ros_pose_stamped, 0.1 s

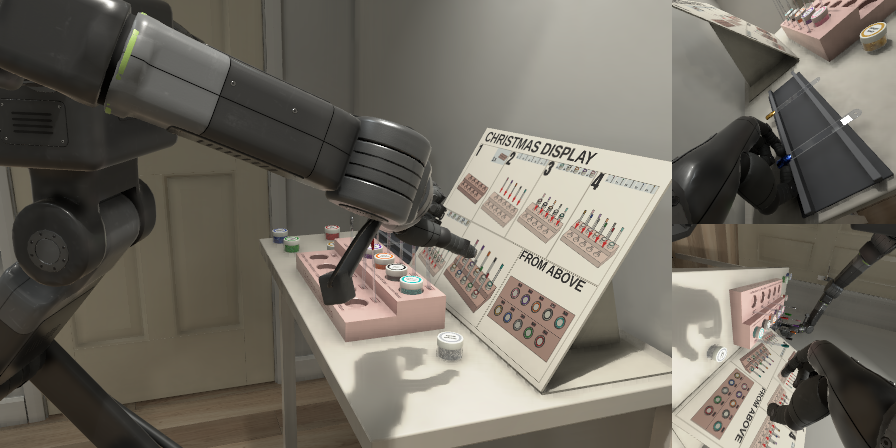R 533 -216 177, 71 50 -50, -58 81 0, 25, tips 15 19 125, 15 75 126, 6 43 74, -10 40 66, -21 39 59. L 503 422 5, 3 -6 -100, -42 91 -7, 6, tips 18 -32 107, 18 -62 108, 7 -43 74, -10 -40 66, -21 -39 60. Base. Camera 488 -840 367, -13 96 -26, 99 13 0
right_pose: {position: {x: 0.5334, y: -0.2157, z: 0.1772}, orientation: {x: -0.265, y: 0.825, z: 0.150, w: 0.476}}
right_gripper: {position: 0.0253}
right_thumb: {thumb_x: 0.0151, thumb_y: 0.0189, thumb_z: 0.1249}
right_index: {index_x: 0.0149, index_y: 0.0749, index_z: 0.1257}
right_middle: {middle_x: 0.0061, middle_y: 0.0435, middle_z: 0.0742}
right_ring: {ring_x: -0.0098, ring_y: 0.0403, ring_z: 0.0658}
right_little: {little_x: -0.0211, little_y: 0.0389, little_z: 0.0594}
left_pose: {position: {x: 0.5031, y: 0.4218, z: 0.0049}, orientation: {x: -0.215, y: 0.976, z: -0.034, w: 0.010}}
left_gripper: {position: 0.0061}
left_thumb: {thumb_x: 0.0177, thumb_y: -0.0318, thumb_z: 0.1067}
left_index: {index_x: 0.0178, index_y: -0.0624, index_z: 0.1082}
left_middle: {middle_x: 0.0065, middle_y: -0.0433, middle_z: 0.0739}
left_ring: {ring_x: -0.0098, ring_y: -0.0401, ring_z: 0.0662}
left_little: {little_x: -0.0215, little_y: -0.0390, little_z: 0.0597}
base: {forward: 0.0000, left: 0.0000, turn_left: 0.000}

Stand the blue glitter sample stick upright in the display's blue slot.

right_pose: {position: {x: 0.5334, y: -0.2158, z: 0.1773}, orientation: {x: -0.265, y: 0.825, z: 0.150, w: 0.476}}
right_gripper: {position: 0.0255}
right_thumb: {thumb_x: 0.0152, thumb_y: 0.0190, thumb_z: 0.1249}
right_index: {index_x: 0.0148, index_y: 0.0746, index_z: 0.1257}
right_middle: {middle_x: 0.0060, middle_y: 0.0437, middle_z: 0.0745}
right_ring: {ring_x: -0.0099, ring_y: 0.0404, ring_z: 0.0657}
right_little: {little_x: -0.0207, little_y: 0.0388, little_z: 0.0593}
left_pose: {position: {x: 0.5032, y: 0.4218, z: 0.0049}, orientation: {x: -0.215, y: 0.976, z: -0.034, w: 0.010}}
left_gripper: {position: 0.0013}
left_thumb: {thumb_x: 0.0177, thumb_y: -0.0358, thumb_z: 0.1067}
left_index: {index_x: 0.0188, index_y: -0.0573, index_z: 0.1082}
left_middle: {middle_x: 0.0065, middle_y: -0.0435, middle_z: 0.0733}
left_ring: {ring_x: -0.0099, ring_y: -0.0402, ring_z: 0.0666}
left_little: {little_x: -0.0213, little_y: -0.0390, little_z: 0.0601}
base: {forward: 0.0001, left: 0.0000, turn_left: 0.000}
